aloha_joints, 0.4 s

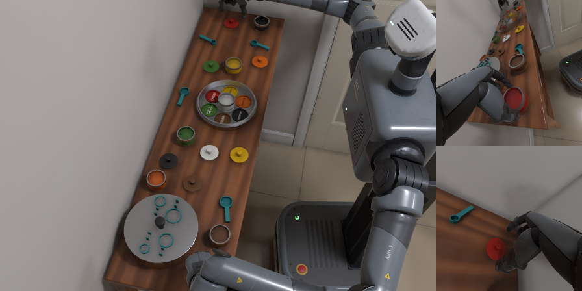R joints -20 67 25 97 55 -62 25, 452 -667 64, 1 -1 -100, 86 -51 1, 50, tips 17 1 124, 28 91 125, 6 44 75, -13 40 67. L joints 19 68 -10 96 102 -83 -59, 527 368 49, -1 1 -100, -25 97 1, 33, tips 16 -13 123, 27 -80 125, 6 -44 69, -13 -40 61. Torso joints 646. Base. Camera 492 737 1209, 1 -56 -83, -100 -1 0
[0.340, 1.193, -0.170, 1.678, 1.788, -1.445, -1.029, 0.34, 0.016, -0.013, 0.123, 0.027, -0.080, 0.125, 0.006, -0.044, 0.069, -0.013, -0.040, 0.061, -0.341, 1.170, 0.433, 1.698, 0.956, -1.089, 0.436, 0.52, 0.017, 0.001, 0.124, 0.028, 0.091, 0.125, 0.006, 0.044, 0.075, -0.013, 0.040, 0.067, 0.646, 0.000, 0.000, 0.000]

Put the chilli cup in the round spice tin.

[0.428, 1.230, -0.148, 1.787, 1.830, -1.488, -0.858, 0.19, 0.018, -0.027, 0.122, 0.026, -0.064, 0.123, 0.006, -0.044, 0.065, -0.013, -0.041, 0.058, -0.340, 1.171, 0.431, 1.696, 0.956, -1.089, 0.436, 0.52, 0.017, 0.001, 0.124, 0.028, 0.091, 0.125, 0.006, 0.044, 0.074, -0.013, 0.040, 0.066, 0.646, 0.000, 0.000, 0.000]
